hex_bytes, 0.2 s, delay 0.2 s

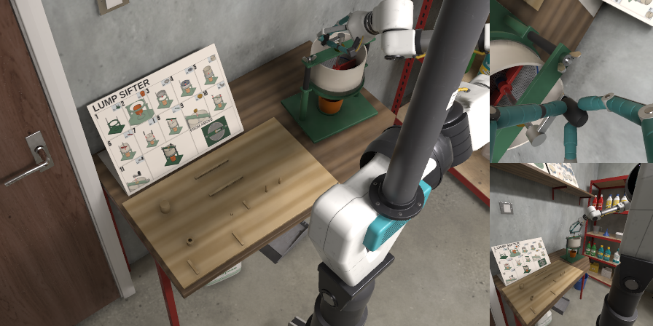R 236 1200 1305, -43 73 53, -45 -68 57, 19, tips 0 -13 197, 15 6 199, -16 8 199. Base. Camera 1543, 0 81 59, 100 0 0

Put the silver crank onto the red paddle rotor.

8047BA8277F2813812F9B800800800800800800800800800800800800
